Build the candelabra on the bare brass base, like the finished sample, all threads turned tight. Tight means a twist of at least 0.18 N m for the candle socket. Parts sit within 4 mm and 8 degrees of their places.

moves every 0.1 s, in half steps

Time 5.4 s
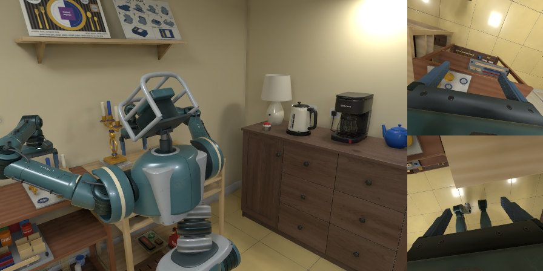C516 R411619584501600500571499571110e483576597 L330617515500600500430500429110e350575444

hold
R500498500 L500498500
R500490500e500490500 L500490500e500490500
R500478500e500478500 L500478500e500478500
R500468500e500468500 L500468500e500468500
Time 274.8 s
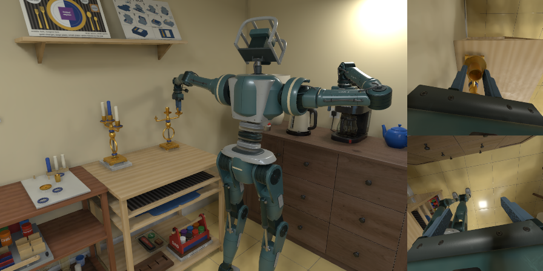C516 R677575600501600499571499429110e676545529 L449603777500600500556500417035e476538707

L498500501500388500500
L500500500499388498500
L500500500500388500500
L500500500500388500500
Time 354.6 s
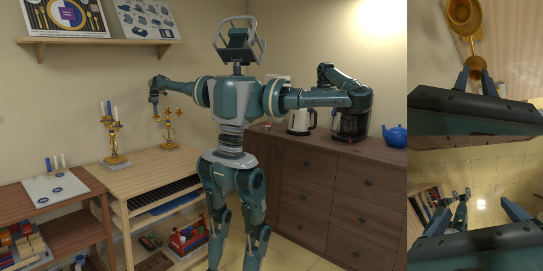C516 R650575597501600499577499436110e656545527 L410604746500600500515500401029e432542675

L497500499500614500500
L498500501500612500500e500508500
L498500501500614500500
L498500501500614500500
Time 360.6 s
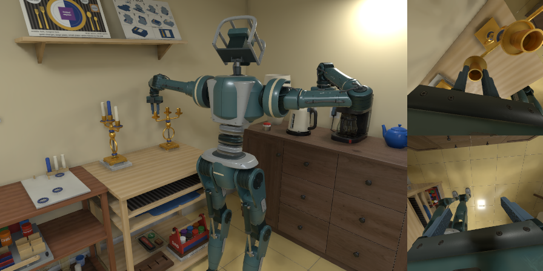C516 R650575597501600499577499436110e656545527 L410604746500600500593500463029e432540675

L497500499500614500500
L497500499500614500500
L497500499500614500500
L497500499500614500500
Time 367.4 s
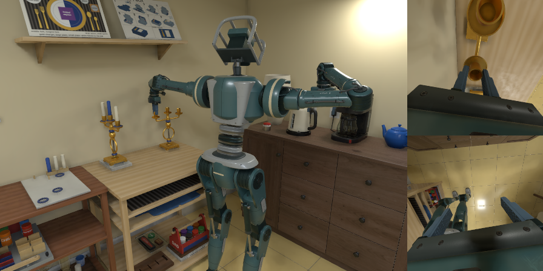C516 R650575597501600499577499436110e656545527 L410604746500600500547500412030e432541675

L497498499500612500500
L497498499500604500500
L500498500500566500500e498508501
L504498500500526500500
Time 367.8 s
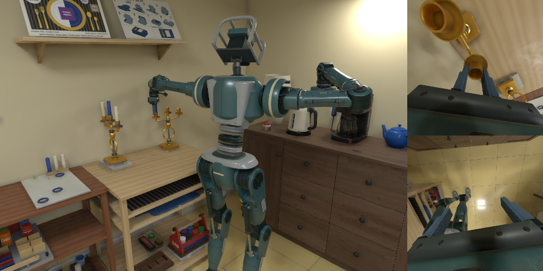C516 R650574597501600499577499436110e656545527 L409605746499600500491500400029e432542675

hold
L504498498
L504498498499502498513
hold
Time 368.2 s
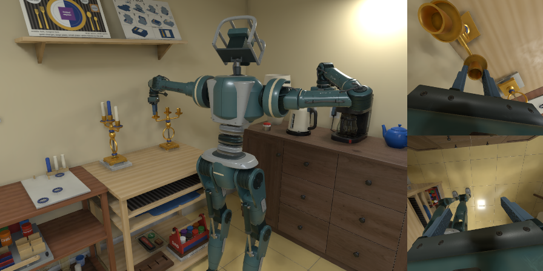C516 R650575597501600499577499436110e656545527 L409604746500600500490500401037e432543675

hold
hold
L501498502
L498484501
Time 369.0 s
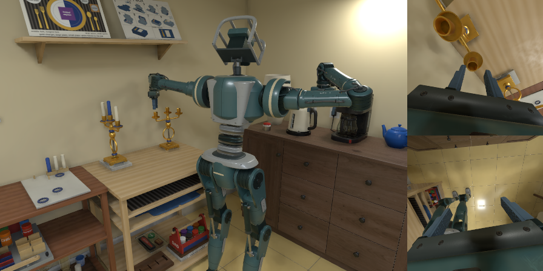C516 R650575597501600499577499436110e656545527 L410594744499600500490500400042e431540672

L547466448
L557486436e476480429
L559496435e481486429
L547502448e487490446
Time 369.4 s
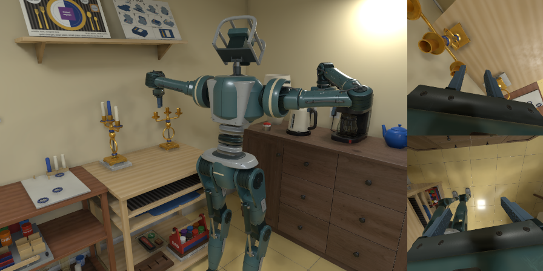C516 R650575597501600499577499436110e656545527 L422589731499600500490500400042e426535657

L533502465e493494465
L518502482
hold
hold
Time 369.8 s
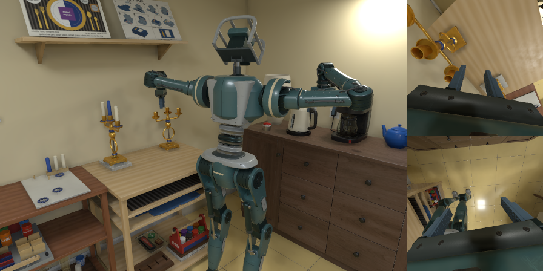C516 R650575597501600499577499436110e656545527 L425589727499600500490500400042e425534652

hold
B497499503
B488496510
B476492520
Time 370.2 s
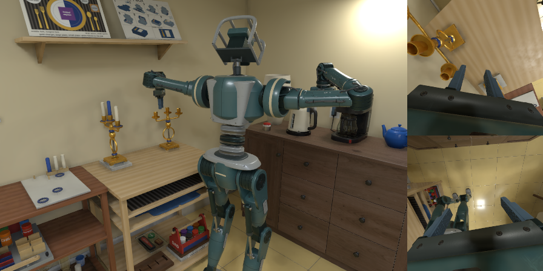C516 R649575597500600499578499438110e656545527 L422590723499600499492499400042e424534649

B465488530
B455483539
B447480546
B442478551
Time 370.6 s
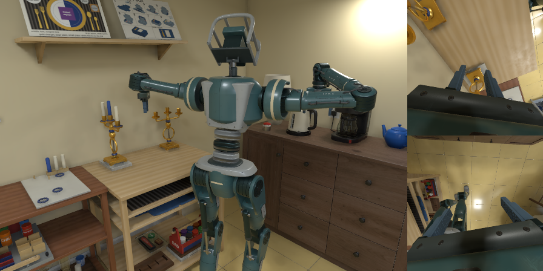C516 R642575591501600499584499446110e657545522 L404590693499600499502500400042e413534619

B440477553
B440477552
B443478550
B449480545
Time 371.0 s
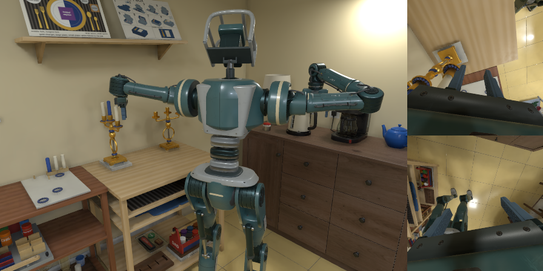C516 R633574581501600499591499460110e658545515 L382589645500600500517500402042e402534573

B457484538
B467488529
B479492519
B491497509
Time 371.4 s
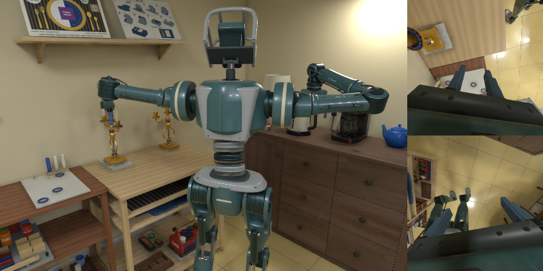C516 R629574574501600500595499469110e660545511 L373589614500600500527500404042e400534546

B497502505
B496508508
B491514515
B487520522
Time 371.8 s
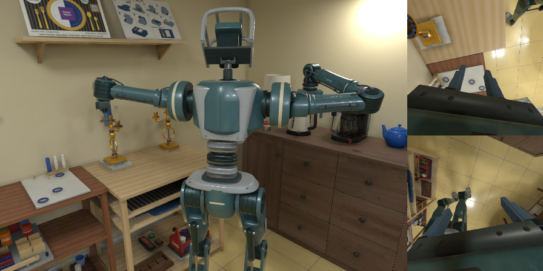C516 R624575577501600499596499472110e657545514 L366589609499600500530500405042e396534542

B483525529
B480528534
B478531537
B476534539
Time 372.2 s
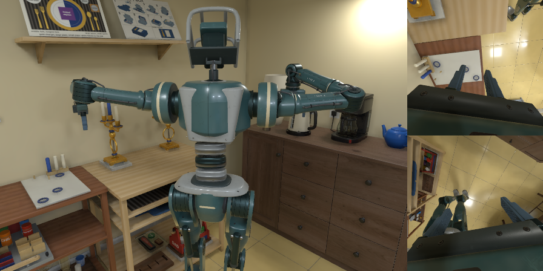C516 R604575582501600500598499481110e645545522 L344589588500600500539500408042e382534525

B475535541
B475535542
B476535542
B477533539
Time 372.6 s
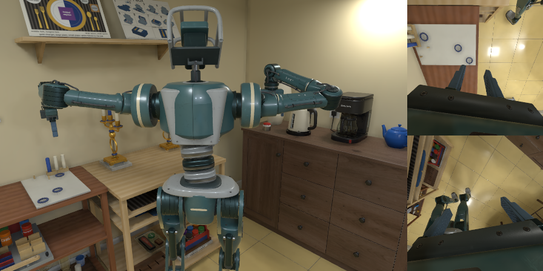C516 R579575585501600500600499494110e627545531 L321589559500600500550500414042e367534502

B479530536
B482526531
B485522526
B488517520
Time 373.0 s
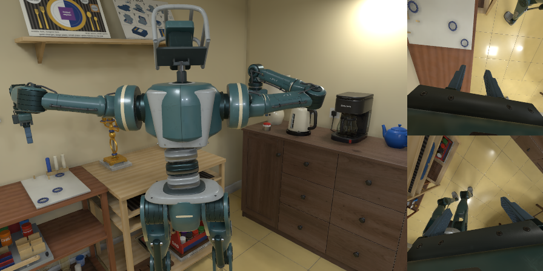C516 R562574586501600500600499502110e613545537 L307590537500600500558500418042e357534482

B492512514
B497506507
hold
hold
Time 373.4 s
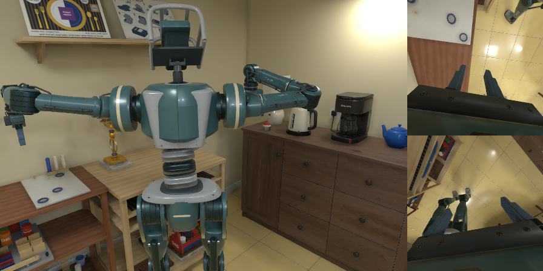C516 R558575586501600500600499504110e609545538 L304590533500600500559500419042e354534477

hold
hold
hold
hold
hold
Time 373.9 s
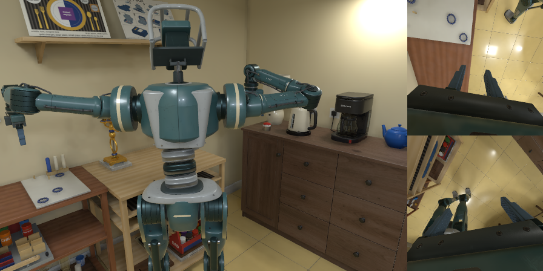C516 R558575586501600500600499504110e609545538 L304590533500600500559500419042e354534477

L499518507500494500523
L495540516500486500500
L493566526500476500500
L491582534500468500500
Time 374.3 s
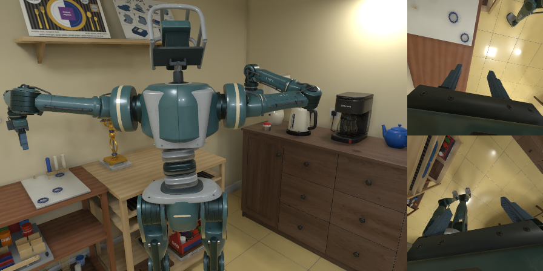C516 R558575586501600500600499504110e609545538 L303597536500600500567500426062e352535480

L491594539500464500500
L492598540500462500500
L492600540500462500500e476530549
L490600541500464500500
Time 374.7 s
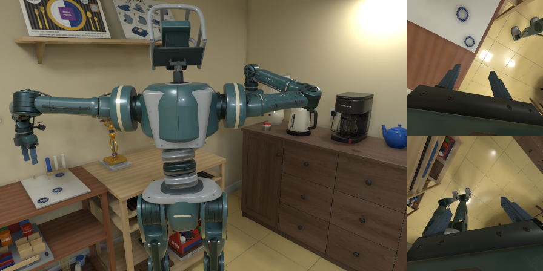C516 R558575586501600500600499504110e609545538 L301618544500600499584499446065e347540490

L489602540503466501500
L492604536501468502500
L494604528500472500500
L496604522500478500500
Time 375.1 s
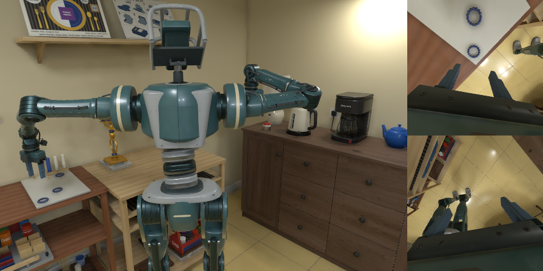C516 R558575586501600500600499504110e609545538 L299640552500600499595499468065e342547504

L496602513501486502500
L498596510501492502500
L497574504
L498550501
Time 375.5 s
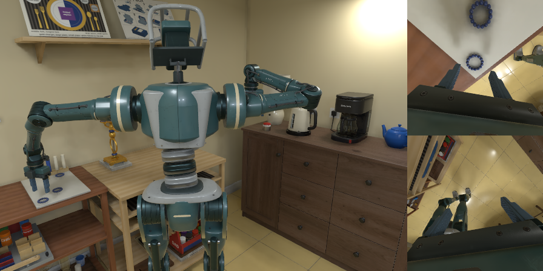C516 R558575586501600500600499504110e609545538 L299658554500600499597500475065e342555518

L499524498
hold
hold
hold
L501500502
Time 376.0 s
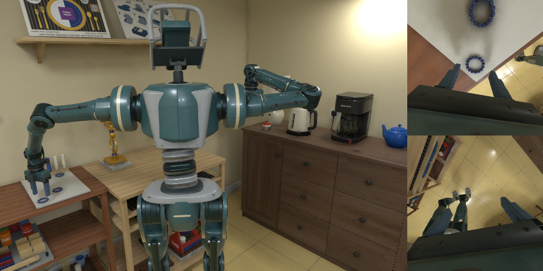C516 R558575586501600500600499504110e609545538 L299663554500600500597500475065e342557520

L502500504
hold
hold
L501500502
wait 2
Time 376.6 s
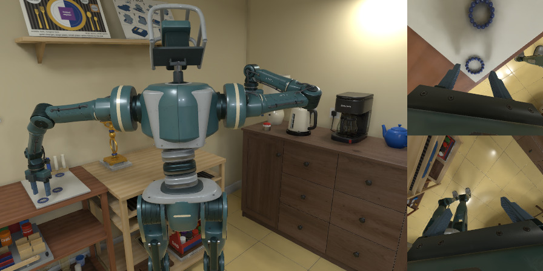C516 R558575586501600500600499504110e609545538 L299663555500600500597500475065e342557520

L500518500
L499536498
L499542498
L499534498
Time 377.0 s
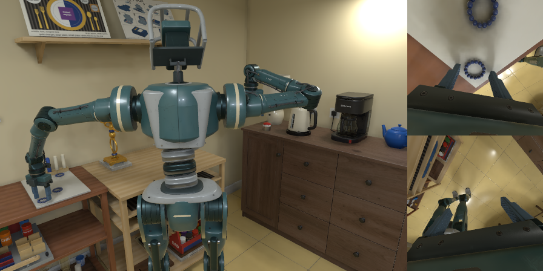C516 R558575586501600500600499504110e609545538 L299670554500600500597500474065e342561524

L500518500
hold
L500500500
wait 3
L499500498
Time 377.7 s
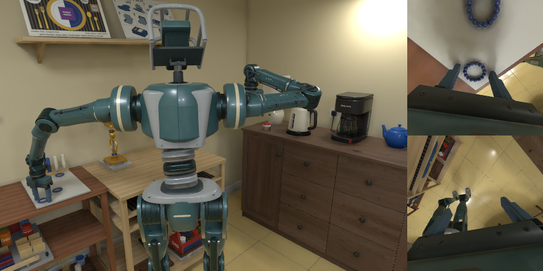C516 R558575586501600500600499504110e609545538 L299671554500600500597500474065e343563525

hold
L499498498
hold
hold
hold
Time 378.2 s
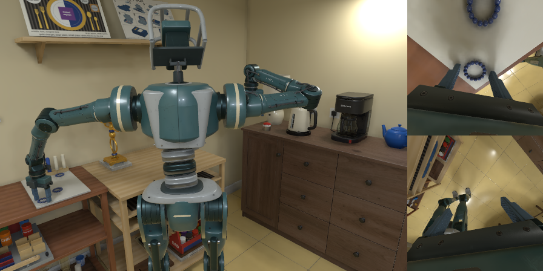C516 R558575586501600500600499504110e609545538 L299671554499600500597500474065e343562525

L500502500500500500475
hold
L500500500
hold
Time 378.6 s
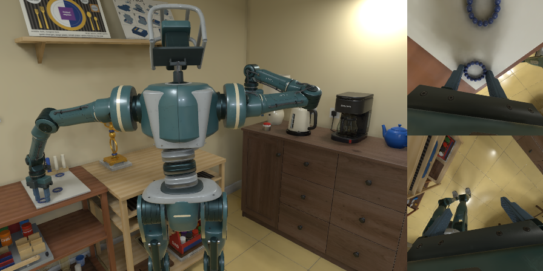C516 R558575586501600500600499504110e609545538 L299671554499600500597500474050e343563525

hold
hold
L500488500
L500468500
L500440500
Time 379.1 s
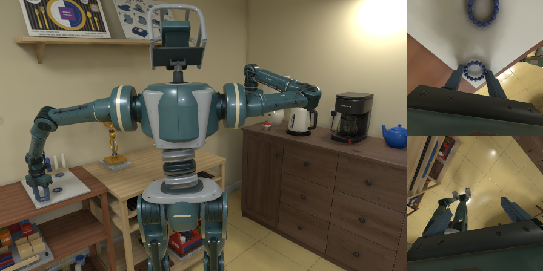C516 R558575586501600500600499504110e609545538 L299669554499600500597500474050e342560523

L500414500
L501396502
L504388503499498498500
L512390510499494498500e504470435
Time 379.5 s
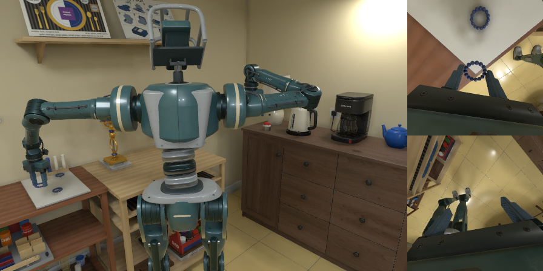C516 R558575586501600500600499504110e609545538 L299647554500600500597500475050e342550510

L525394521499488498500
L539402536500480500500
L553412545500472500500
L563424555499468498500
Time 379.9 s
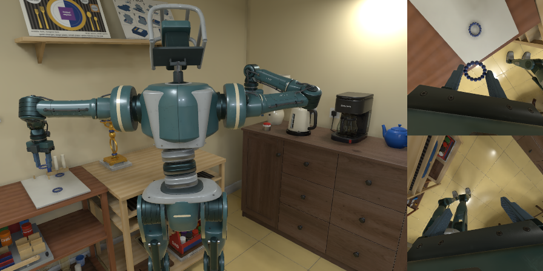C516 R558575586501600500600499504110e609545538 L307626561499600500599501489050e343546501

L570434560499464498500
L573440566499462498500
L574440565502462499500
L574440563502462499500
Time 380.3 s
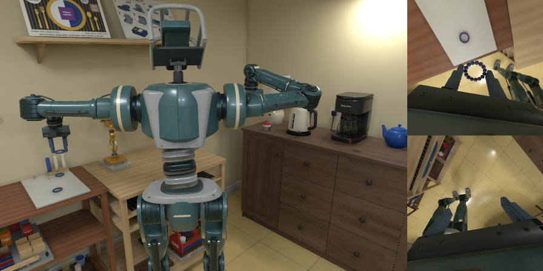C516 R558575586501600500600499504110e609545538 L322613574500600500599500515050e343546503

L572438564500462500500
L572438564499462498500
L572440564499462498500
L571442562500462500500
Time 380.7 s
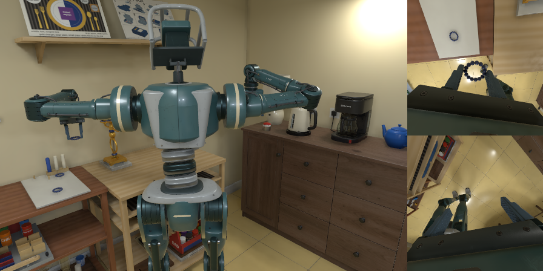C516 R558575586501600500600499504110e609545538 L337599588500600500591500542050e341549513

L568444561500464500500
L558452551500470500500
L542464537500478500500
L525478521500486500500
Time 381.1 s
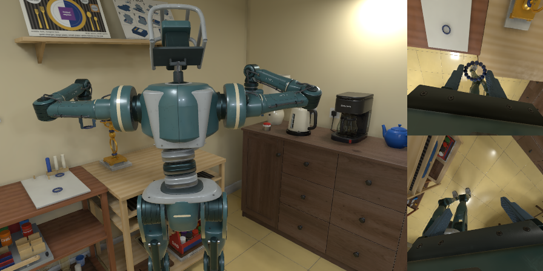C516 R558575586501600500600499504110e609545538 L349589599500600499580501561050e342551526

hold
hold
hold
hold
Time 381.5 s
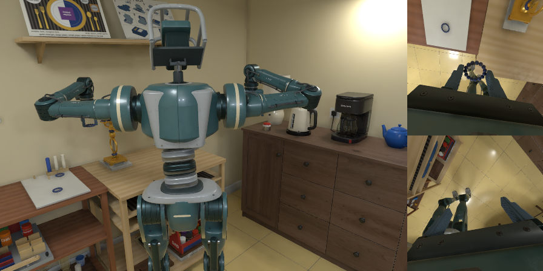C516 R558575586501600500600499504110e609545538 L350588600500600500578501563050e342551528

hold
L500502500
hold
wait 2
B502499499
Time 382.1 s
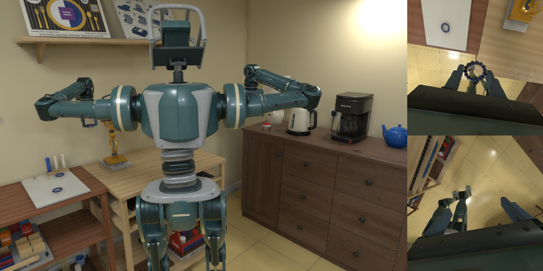C516 R558575586501600500600499504110e609545538 L350588600500600499578501563050e342551528

B508496495
L501500502 B517492489
B526487483
B534483478
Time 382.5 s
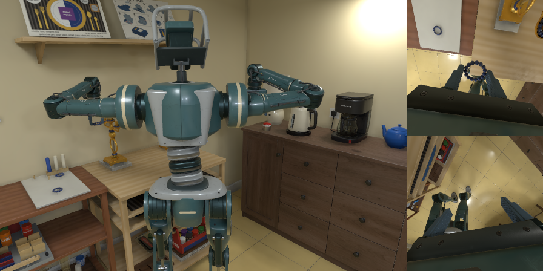C516 R564574591501600500600499501110e613545541 L357588613500600500580500560050e346551538

B542479474
B548476470
B553473466
B557471463
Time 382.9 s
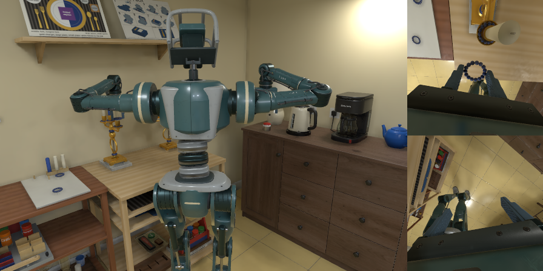C516 R582574604501600500600499491110e625545549 L377588645500600499585500552050e358551569

B560469461
B562468460
B563468460
B562468460
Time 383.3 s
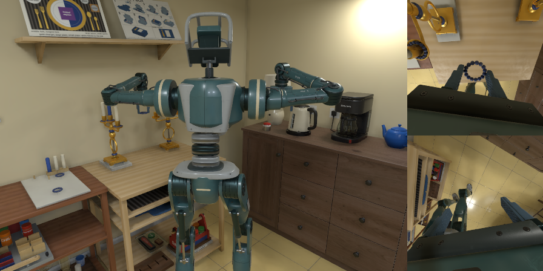C516 R605575618501600500598499480110e641545558 L407588682500600499591501541050e379551610

B559469461
B556471464
B551474467
B546477471
